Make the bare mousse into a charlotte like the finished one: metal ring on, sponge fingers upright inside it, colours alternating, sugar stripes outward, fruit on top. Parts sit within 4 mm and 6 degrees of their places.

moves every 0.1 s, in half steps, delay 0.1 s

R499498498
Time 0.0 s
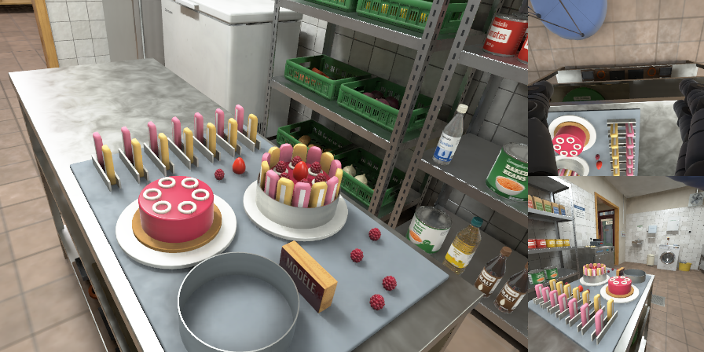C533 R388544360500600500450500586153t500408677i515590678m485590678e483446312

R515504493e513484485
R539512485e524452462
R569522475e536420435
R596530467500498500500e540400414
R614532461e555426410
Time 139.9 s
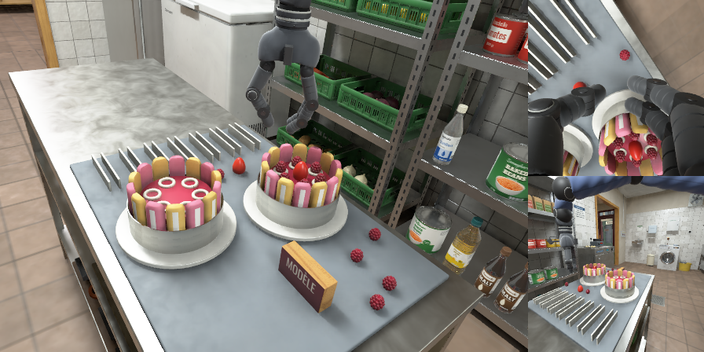C533 R519583422500600498600499491025t500476676i515523678m485523678e513450323

R518550544
R510526523
R502508509
hold
R497498500
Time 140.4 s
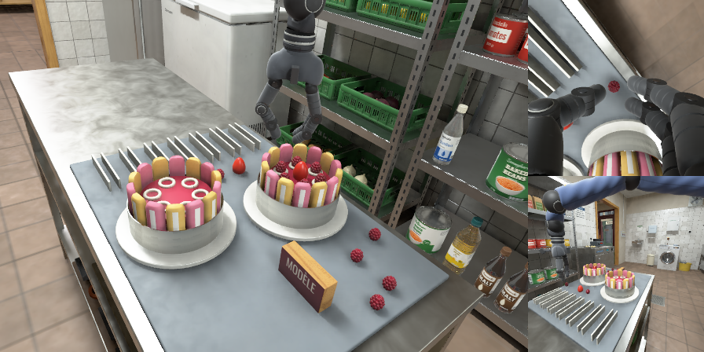C533 R522591428501600499600498491025t500476676i515523678m485523678e510456329

hold
R494508499
R490522497
R492532496
R496534498
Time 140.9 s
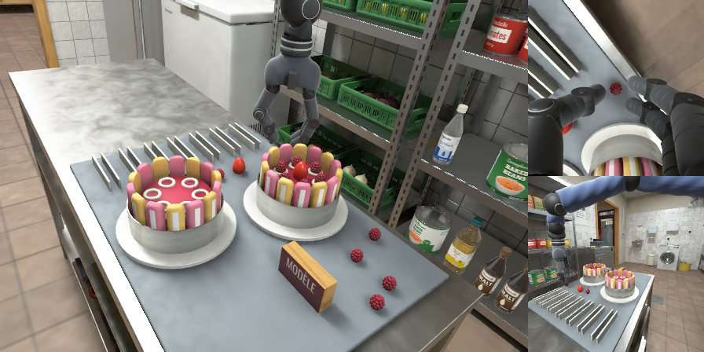C533 R521595428502600499600498491025t500476676i515523678m485523678e511459329

R497530500
R497520500
R496510498
hold
R497498500
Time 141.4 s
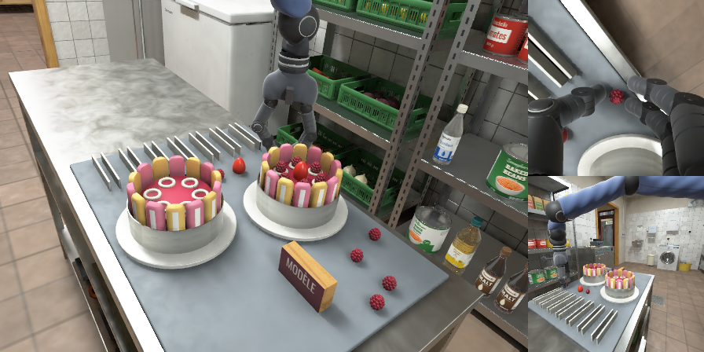C533 R521601428502600499600498491025t500476676i515523678m485523678e511463330

hold
Rt500504500i500494500m500495500
hold
Rt500504500i500494500m500495500
Rt500504500i500494500m500495500
Rt500504500m500495500
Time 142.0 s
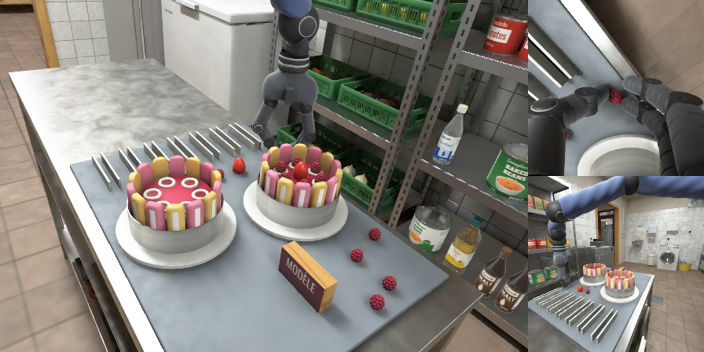C533 R521601428502600499600498491014t500480676i515516679m485517678e511463330

Rt500499500i500499499m500499499
Rt500502499i500498499m500497499
Rt500504498i500497498m500496498
Rm500497499
Rt500504499m500496499
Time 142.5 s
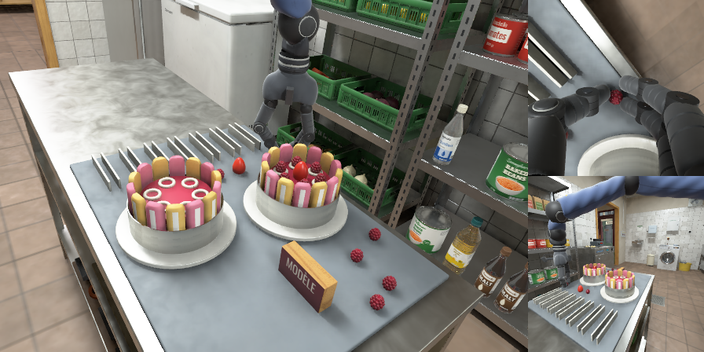C533 R521601428502600499600498491010t500482676i515512677m485516678e511463330

Ri500499500
hold
Rm500495498
R496482498
R495454496
R484428479498502501500
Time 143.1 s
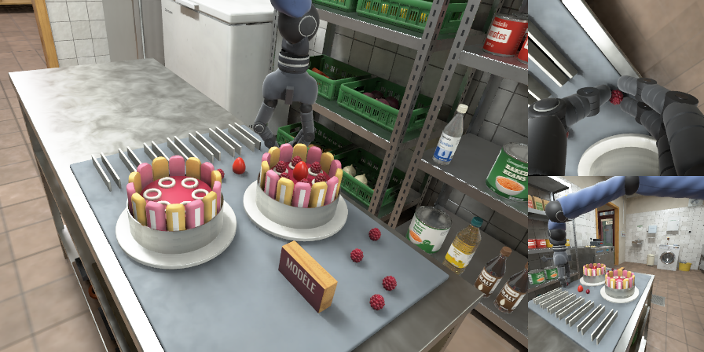C533 R521598427502600499600498491009t500482676i515511677m485516678e511460329

R465412451
R451412429497502502500
R440416418
R435440408494502502500
R429468400492504503500
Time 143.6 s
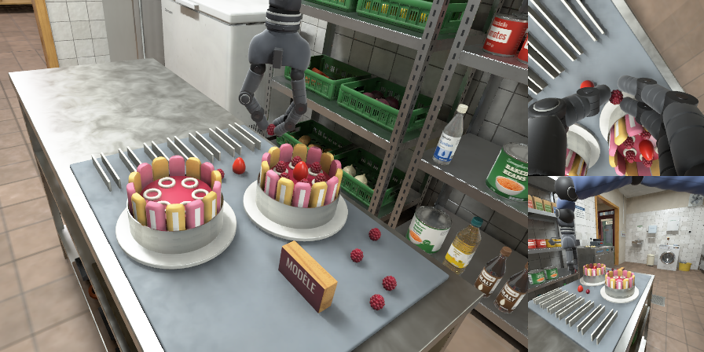C533 R509576411501600499599499489009t500482676i515511677m485516678e518440312

R424490397
R424496394495502504500
R423498393494502505500e525490451
R423500393494502505500e520490457
R423500395492502503500
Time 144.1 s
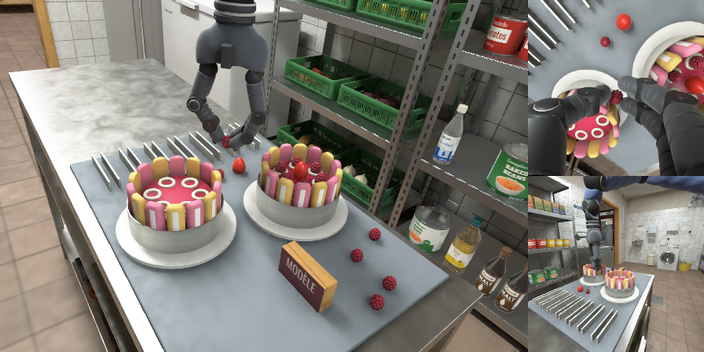C533 R489574382499600495599501487009t500482676i515511677m485516678e525435296

R424500397
R434500410495502504500
R452500434
R471500462e504502489
R486500485
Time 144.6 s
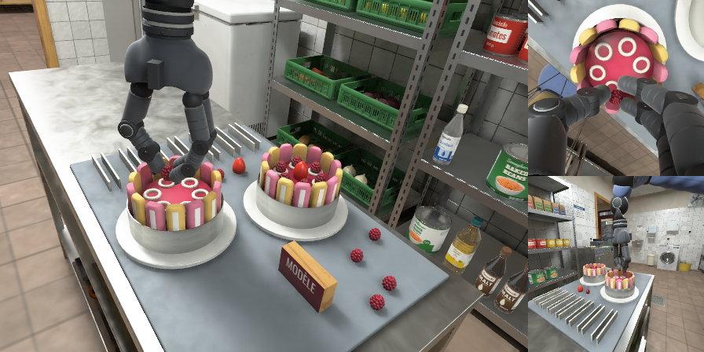C533 R473574359497600493599502485009t500482676i515511677m485516678e528434288

R495500496
hold
hold
R496518501500498500500
R497538502500496500500
